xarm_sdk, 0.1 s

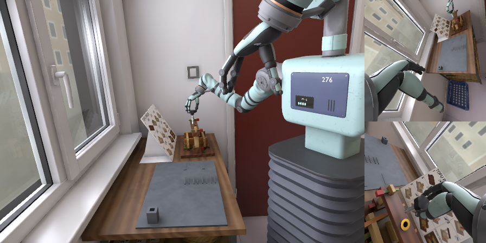R 158 -712 256, 10 2 -100, 100 -1 10, 35, tips 11 21 106, 20 69 107, 2 68 110. L 479 138 494, 0 0 -100, -34 94 0, 81, tips 13 10 103, 18 -89 104, 3 -90 105. Base. Camera 772 461 557, -40 -88 -27, -90 43 -8
right.set_servo_cartesian([158.3, -711.9, 256.0, 174.5, -1.3, 89.4])
right.set_gripper_position(369)
right.move_thumb(10.7, 20.9, 105.6)
right.move_index(20.3, 68.7, 107.4)
right.move_middle(1.8, 68.3, 109.6)
left.set_servo_cartesian([479.0, 137.9, 494.3, 179.9, -0.1, -160.1])
left.set_gripper_position(850)
left.move_thumb(12.7, 10.3, 103.3)
left.move_index(17.8, -89.0, 104.3)
left.move_middle(3.4, -89.5, 105.2)
base.move(0.0, 0.0, 0.0)

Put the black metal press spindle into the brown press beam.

right.set_servo_cartesian([142.1, -729.8, 251.5, 175.0, -0.9, 91.4])
right.set_gripper_position(215)
right.move_thumb(11.3, 30.7, 103.8)
right.move_index(20.4, 63.5, 107.2)
right.move_middle(2.4, 63.6, 108.4)
left.set_servo_cartesian([479.2, 138.0, 494.2, 179.9, -0.1, -160.1])
